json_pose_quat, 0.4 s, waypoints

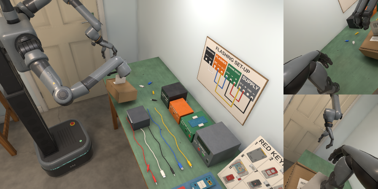R 535 -282 191, 17 39 -91, 36 83 42, 64, tips 17 0 122, 27 80 125, 6 81 125, -16 80 121. L 561 -52 176, -1 0 -100, -94 33 1, 60, tips 17 -8 123, 27 -86 124, 6 -85 124, -16 -85 121. Base. Camera 73 -1282 990, 39 62 -68, 84 -54 0
{"right": {"position": [0.535, -0.282, 0.191], "rotation": [0.047, 0.200, 0.955, 0.212], "gripper": 0.064, "thumb": [0.017, 0.000, 0.122], "index": [0.027, 0.080, 0.125], "middle": [0.006, 0.081, 0.125], "ring": [-0.016, 0.080, 0.121]}, "left": {"position": [0.561, -0.052, 0.176], "rotation": [0.006, 0.580, -0.815, -0.004], "gripper": 0.060, "thumb": [0.017, -0.008, 0.123], "index": [0.027, -0.086, 0.124], "middle": [0.006, -0.085, 0.124], "ring": [-0.016, -0.085, 0.121]}, "base": [0.000, 0.000, 0.000]}

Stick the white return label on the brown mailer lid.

{"right": {"position": [0.533, -0.283, 0.194], "gripper": 0.051, "thumb": [0.017, 0.013, 0.123], "index": [0.026, 0.080, 0.125]}, "left": {"position": [0.559, -0.024, 0.190], "rotation": [-0.004, 0.579, -0.815, 0.001], "gripper": 0.061, "thumb": [0.017, -0.009, 0.123], "index": [0.027, -0.085, 0.124], "ring": [-0.016, -0.086, 0.121]}}
